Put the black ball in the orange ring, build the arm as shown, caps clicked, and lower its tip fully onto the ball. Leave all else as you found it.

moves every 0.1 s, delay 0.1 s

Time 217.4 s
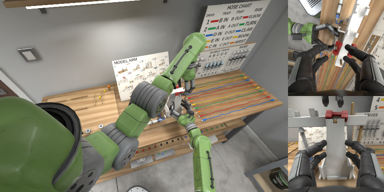C549 R553656372471500596596500529044t519470646i518530647m482535646r482465646e555644237 L553626375500600495444504583049t518533647i518468647m482469647r482531647e506580318 E529549

Ri498479494m498474493r498524494 L500500497494472503500e503495508
Ri498479494m498474493r498524494 L500499497495472503500e502494508
Ri498479494m498474493r498524494 L500499497495472503500m500499500e502496508
Ri498479494m498474493r498524494 L500500496494472504500e502495508
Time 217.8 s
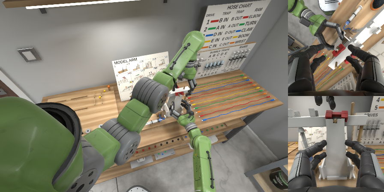C549 R553656372471500596596500529044t519470646i518530647m482535646r482465646e555644236 L553627373500599486415508551060t518538647i518462647m482463647r482538647e507578321 E529549

Ri498479494m498474493r498524494 L500500496494472505500e503494508
Ri498479494m498474493r498524494 L500500497494472506500e503494508
Ri498479494m498474493r498524494 L500500497495473506500e502496508
Ri498479494m498474493r498524494 L500499497495475506500e502496507
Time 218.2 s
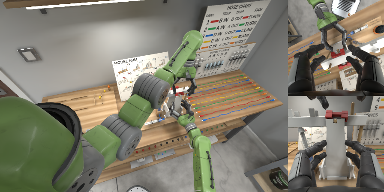C549 R553656372471500596596500529044t519470646i518530647m482535646r482465646e555644237 L553627372501597477401503511060t518538647i518462647m482462647r482538647e508576324 E529549

Ri498479494m498474493r498524494 L499500497495478505500
Ri498479494m498474493r498524494 L499499497497485503500e501497505
Ri498479494m498474493r498524494 L499499498499492502500
Ri498479494m498474493r498524494
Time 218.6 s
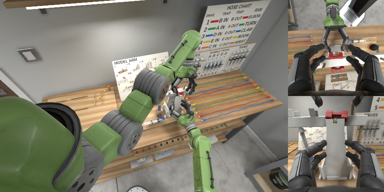C549 R552656372471500596596500529044t519470646i518530647m482535646r482465646e555644236 L554627371502596471402495479060t518538647i518462647m482462647r482538647e508574326 E529549

Ri498479494m498474493r498524494 L500499498500499500500
Ri498479494m498474493r498524494
Ri498479494m498474493r498524494
Ri498479494m498474493r498524494
Ri498479494m498474493r498524494
Ri498479494m498474493r498524494 L499501498
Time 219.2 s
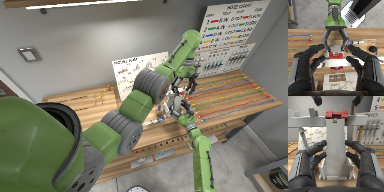C549 R553656372471500596596500529044t519470646i518530647m482535646r482465646e555644236 L554627371502596471403495476060t518538647i518462647m482462647r482538647e508574326 E529549

Ri498479494m498474493r498524494 L499508498500500501500
Ri498479494m498474493r498524494e501499502 L499515498e503515502
Ri498479494m498474493r498524494 L499515499500500501500
Ri498479494m498474493r498524494 L499511499
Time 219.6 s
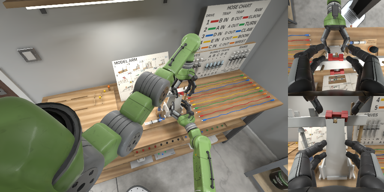C549 R553656372471500596596500529044t519470646i518530647m482535646r482465646e555644237 L554632371501596471403493476060t518538647i518462647m482462647r482538647e508577326 E529549

Ri498479494m498474493r498524494 L499506498
Ri498479494m498474493r498524494
Ri498479494m499474493r498524494
Ri499479494m499474493r499524494 Lr500501499
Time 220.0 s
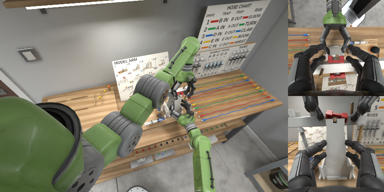C549 R552656372471500596596500529044t519470646i518530647m482535646r482465646e555644237 L554634371500596471403493476060t518538647i518462647m482462647r482537647e509580326 E529549

Ri499479494m499474493r499524494 Lt500499500i500501500m500501500r500499499
Ri499479494m499474493r499524494 Lt500494500i500506500m500506500r500494500
Ri499479494m499474493r499524494 Lt500492500i500507500m500507500r500494500
Ri499479494m499474493r499524494 Lt500489498i500516497m500516497r500485497
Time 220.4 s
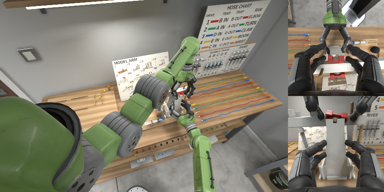C549 R553656372471500596596500529044t519470646i518530647m482535646r482465646e555644237 L554634371500596471403493476054t518535647i518465647m482465647r482534647e509580326 E529549

Ri499479494m499474493r499524494 Lt500476492i500534488m500534488r500466488
Rt499515496i499479494m499474493r499524494 Lt500498500i500501500m500500501r500501500
Ri499479494m499474493r499524494 Lt500498500i500503500m500511498r500490498
Lt500510504i500485506m500502501r500498501
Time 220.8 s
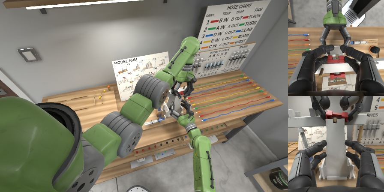C549 R553656372471500596596500529044t519470646i518530647m482535646r482465646e555644237 L554634371500596471403493476021t518520644i518484643m482470647r482530646e509580326 E529549

Lm500503500r500497501
Li500493502m500504500r500496501
Ri499479494m499474493r499524494 Lr500495500
Ri499479494m499474493r499524494 Lm500505499r500494500
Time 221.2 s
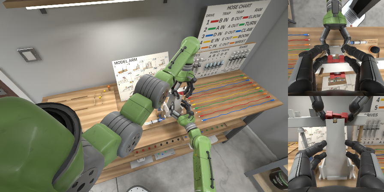C549 R553656372471500596596500529044t519470646i518530647m482535646r482465646e555644237 L554634371500596471403493476037t518527646i518474647m482470647r482530647e509580327 E529549

Ri499479494m499474493r499524494 L499499498503501500500m500506499
Ri499479494m499474493r499524494 L499499497507502500500r500493499
Ri499479494m499474493r499524494 L499500496510502501500m500507499
Ri499479494m499474493r499524494 L499500496511502501500r500492498
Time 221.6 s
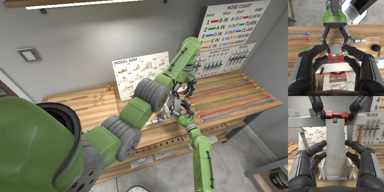C549 R553656372471500596596500529044t519470646i518530647m482535646r482465646e555644236 L554634371500597478403495477038t518527646i518473647m482470647r482530648e508582324 E529549

Ri499479494m499474493r499524494 L499500496511503502500m500508499e499512485
Ri499479494m499474493r499524494 L499500496511502503500m500508498r500492498e500509485
Ri499479494m499474493r499524494 L500500496512502503500m500509498r500491498e500510484
Ri499479494m499474493r499524494 L500501496512502503500e500511483
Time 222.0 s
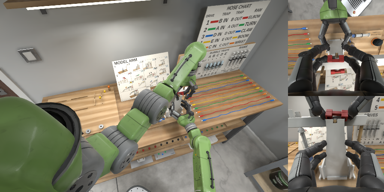C549 R553657372471500596596500529044t519470646i518530647m482535646r482465646e555644237 L553635371496600495402495480038t518527646i518473647m482470647r482529647e507589317 E529549

Ri499479494m499474493r499524494 L500500496512502503500m500510498e501511484
Ri499479494m499474493r499524494 L500501496511501503500r500490497e501514486
Ri499479494m499474493r499524494e500501501 L500501496511501503500m500511497e501517487
Ri499479494m499474493r499524494 L499501496511501503500
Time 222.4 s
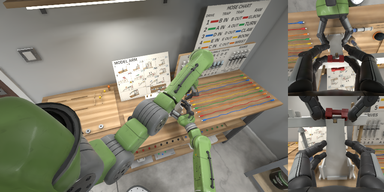C549 R553656372471500596596500529044t519470646i518530647m482535646r482465646e555644237 L554635370492599512402494481038t518527646i518473647m482470647r482529647e507594310 E529549

Ri499479494m499474493r499524494 L500501495509501503500m500512497r500489497
Ri498479494m499474493r499524494 L500501495507501502500
Ri498479494m498474493r498524494 L499501496506501502500r500488497
Ri498479494m498474493r498524494 L496501496507501502500m500512497
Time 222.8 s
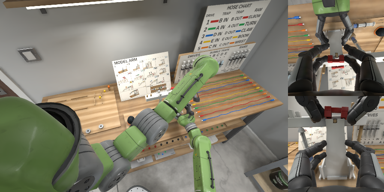C549 R553656372471500596596500529044t519470646i518530646m482535646r482465646e555644237 L554635369489596525402493482038t518527646i518473647m482471647r482529647e507600304 E529549

Ri498479494m498474493r498524494 L495502495508501502500r500487497
Ri498479494m498473493r498524494 L496503496509500498500m500513497
Ri498479494m498474493r498524494 L497504496509499492500r500487497
Ri498479494m498474493r498524494 L498503496509497494500m500515497
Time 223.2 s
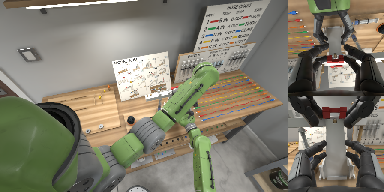C549 R552656372471500596596500529044t519470646i518530646m482535646r482465646e555644237 L552636368490592537402497482038t518527646i518473647m482470647r482528647e505607300 E529549

Ri498479494m498474493r498524494 L499502497507494499500m500516496
Ri498479494m498474493r498524494 L500503499505495501500m500517496
Ri498479494m498474493r498524494 L501503501504499501500m500518496
Ri498479494m498474493r498524494 L501503501504502502500
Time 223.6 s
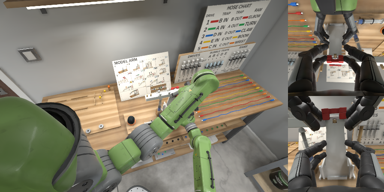C549 R553656372471500596596500529044t519470646i518530646m482535646r482465646e555644237 L553637368491589545403502476038t518527646i518473647m482469647r482527646e503612296 E529549

Ri498479494m498474493r498524494 L501503501506502502500m500519495
Ri498479494m498474493r498524494 L500501501506501501500m500519495r500487497
Ri498479494m498474493r498524494 Lm500519495
Ri498479494m498474493r498524494 Lr500485497
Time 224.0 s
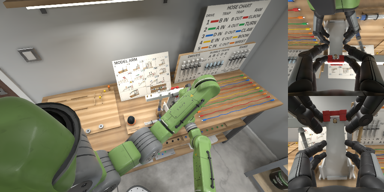C549 R553656372471500596596500529044t519470646i518530646m482535646r482465646e555644237 L553638369490585552402501479038t518527646i518473647m482471647r482529647e503615294 E529549

Ri498479494m498474493r498524494 Lm500519495r500485496
Ri498479494m498474493r498524494 Lr500484496
Ri498479494m498474493r498524494 L499501499m500519494
Ri498479494m498474493r498524494 L499503499r500483496
Ri498479494m498474493r498524494 L499504499
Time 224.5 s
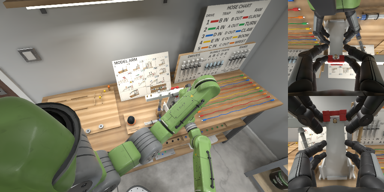C549 R553656372471500596596500529044t519470646i518530646m482535646r482465646e555644237 L553638369490585552402502478038t518527646i518473647m482472647r482530647e503615293 E529549

Ri498479494m498474493r498524494 L499505499m500519494r500482495
Ri498479494m498474493r498524494 L499504499
Ri498479494m498474493r498524494 L499504499m500520494
Ri498479494m498474493r498524494 Lr500481495
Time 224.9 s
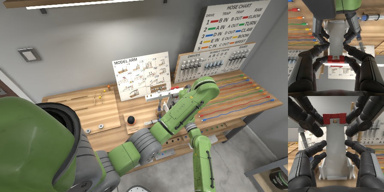C549 R553656372471500596596500529044t519470646i518530646m482535646r482465646e555644237 L553640369490585552402502479038t518527646i518473647m482472647r482529647e502616293 E529549

Ri498479494m498474493r498524494
Ri498479494m498474493r498524494
Ri498479494m498474493r498524494 Lm500521494r500480495
Ri498479494m498474493r498524494
Ri498479494m498474493r498524494
Ri498479494m498474493r498524494 Lr500479495
Ri498479494m498474493r498524494 L499505500m500522494
Ri498479494m498474493r498524494 L499506500
Ri498479494m498474493r498524494 L499506500r500478495
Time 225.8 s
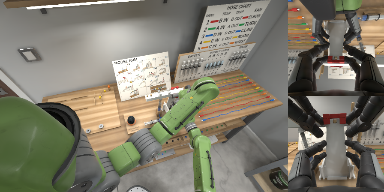C549 R553656372471500596596500529044t519470646i518530646m482535646r482465646e555644237 L553640369490584553402502479038t518527646i518473647m482472647r482529646e502616293 E529549

Ri498479494m498474493r498524494
Ri498479494m498474493r498524494 Lr500478494
Ri498479494m498474493r498524494 Lm500523494r500477494
Ri498479494m498474493r498524494
Ri498479494m498474493r498524494
Ri498479494m498474493r498524494 Lm500523493r500476494
Ri498479494m498474493r498524494 L499507499
Ri498479494m498474493r498524494 L499508499
Ri498479494m498474493r498524494 L499508500m500524493r500475494
Ri498479494m498474493r498524494
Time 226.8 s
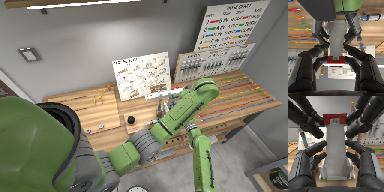C549 R553656372471500596596500529044t519470646i518530646m482535646r482465646e555644238 L553640369490584553402502478038t518527646i518473647m482472646r482529646e502617293 E529549

Ri498479494m498474493r498524494
Ri498479494m498474493r498524494 L499507500r500474493
Ri498479494m498474493r498524494
Ri498479494m498474493r498524494 Lr500473493
Ri498479494m498474493r498524494 Lt500502500i500498500m500522494r500475493
Ri498479494m498474493r498524494 L499503500t500508500i500492500m500516496r500481495
Rt501515496i498479494m498474493r498524494 L499499500t500509500i500491500m500513496r500483495
Ri498479494m498474493r498524494 L499499500m500512497r500485496
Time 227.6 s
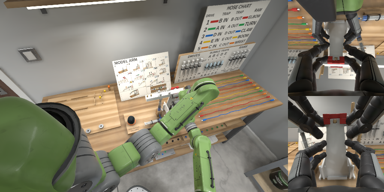C549 R553656372471500596596500529044t519470646i518530646m482535646r482465646e556644238 L554640369490584553402502478043t518530647i518471647m482472646r482529647e502616293 E529549

Ri498479494m498474493r498524494 Li500497500m500511497r500486496
Rt500515496i498479494m498474493r498524494 Lm500510497r500488496
Ri498479494m498474493r498524494 Lm500509497r500489496
Ri498479494m498474493r498524494 Lm500508498r500491497
Ri498479494m498474493r498524494 Lm500507498r500492498
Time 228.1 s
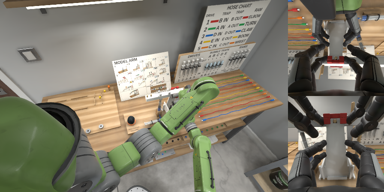C549 R553656372471500596596500529044t519470646i518530646m482535646r482465646e555644237 L553640369490585552402502479056t518536646i518464647m482470646r482529646e502616293 E529549

Ri498479494m498474493r498524494 Lm500506499r500493498
Ri498479494m498474493r498524494 Lm500504499r500494499
Ri498479494m498474493r498524494 Lm500503499r500496499
Ri498479494m498474493r498524494 Lm500502499r500497499
Ri498479494m498474493r498524494 Lm500501500r500498500
Ri498479494m498474493r498524494 Lm500500501r500499500
Ri498479494m498474493r498524494 Lm500499501r500500501
Ri498479494m498474493r498524494 Lm500499501r500501500
Ri498479494m498474493r498524494 Lm500498500r500502500
Ri498479494m498474493r498524494 L499499499m500496500r500503500
Ri498479494m498474493r498524494 L499494499r500504501
Ri498479494m498474493r498524494 L499488499
Ri498479494m498474493r498524494 L500486499r500503500
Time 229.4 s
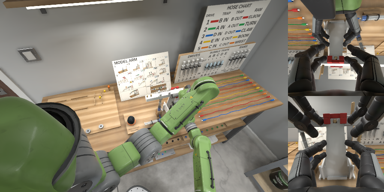C549 R553656372471500596596500529044t519470646i518530646m482535646r482465646e555644237 L553639369490585552402502479056t518536646i518464647m482466646r482533646e502616293 E529549

Ri498479494m498474493r498524494 L499486499
Ri498479494m498474493r498524494 L499491499r500501500
Ri498479494m498474493r498524494
Ri498479494m498474493r498524494
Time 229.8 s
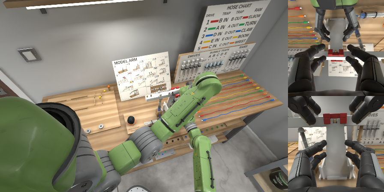C549 R553656372471500596596500529044t519470646i518530646m482535646r482465646e555644237 L553634369490585552402502479056t518536646i518464647m482465646r482536646e503613294 E529549

Ri498479494m498474493r498524494
Ri498479494m498474493r498524494 Lt500498500i500502500m500501500r500498500
Ri498479494m498474493r498524494 L499497500495509504500t500493500i500508500m500507500r500493500
Ri498479494m498474493r498524494 L499494500489520510500t500488500i500512500m500512500r500488500
Ri498479494m498474493r498524494 L500492500487526512500t500488500i500512500m500512500r500488500
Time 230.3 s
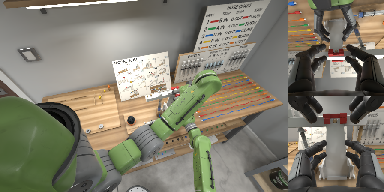C549 R553656372471500596596500529044t519470646i518530646m482535646r482465646e555644237 L553633369491587548401496488048t518532647i518468647m482468646r482532647e503612295 E529549

Ri498479494m498474493r498524494 L499493501486528511500t500497500i500504499m500503500r500497499
Ri498479494m498474493r498524494 L499493501486529509500t500487496i500519494m500518495r500481494
Ri498479494m499474493r498524494 L499493500486529508500t500497500i500504500m500503500r500496500
Ri499479494m499474493r499524494 L499493500487529507500t500491498i500512497m500512497r500488497
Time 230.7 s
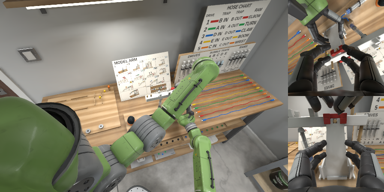C549 R553656372471500596596500529044t519470646i518530646m482535646r482465646e555644237 L553631369494594533407483533020t518519645i518483644m482482645r482518644e505605301 E529549

Ri499479494m499474493r499524494 L499493500487530506500t500503502i500495503m500496503r500505503
Ri499479494m499474493r499524494 L499494500488530504500m500497502r500504502e500479514
Ri499479494m499474493r499524494e501497502 L500493500488530503500i500494502m500495502r500505502e499473512
Ri499479494m499474493r499524494e500500502 L499493501488530502500e499471513
